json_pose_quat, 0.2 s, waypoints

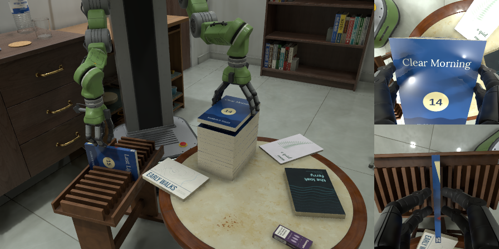R 470 -274 559, 0 0 -100, -81 59 0, 15, tips 18 -16 146, 18 15 147, -18 16 147, -18 -16 147. L 594 197 672, 0 0 -100, 78 63 0, 126, tips 19 75 145, 18 -74 146, -18 -74 146, -18 74 146. Base. Camera 1478 -254 1150, -83 26 -49, 31 95 -4
{"right": {"position": [0.470, -0.274, 0.559], "rotation": [0.001, 0.455, -0.891, -0.001], "gripper": 0.015, "thumb": [0.018, -0.016, 0.146], "index": [0.018, 0.015, 0.147], "middle": [-0.018, 0.016, 0.147], "ring": [-0.018, -0.016, 0.147]}, "left": {"position": [0.594, 0.197, 0.672], "rotation": [0.002, 0.431, 0.902, 0.001], "gripper": 0.126, "thumb": [0.019, 0.075, 0.145], "index": [0.018, -0.074, 0.146], "middle": [-0.018, -0.074, 0.146], "ring": [-0.018, 0.074, 0.146]}, "base": [0.000, 0.000, 0.000]}

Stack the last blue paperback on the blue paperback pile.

{"right": {"position": [0.471, -0.271, 0.543], "rotation": [-0.001, 0.457, -0.889, 0.002], "gripper": 0.016, "index": [0.018, 0.016, 0.147]}, "left": {"position": [0.593, 0.196, 0.662], "rotation": [0.002, 0.428, 0.904, 0.000], "gripper": 0.118, "thumb": [0.019, 0.047, 0.151], "index": [0.018, -0.036, 0.153], "middle": [-0.018, -0.034, 0.152], "ring": [-0.018, 0.031, 0.152]}}
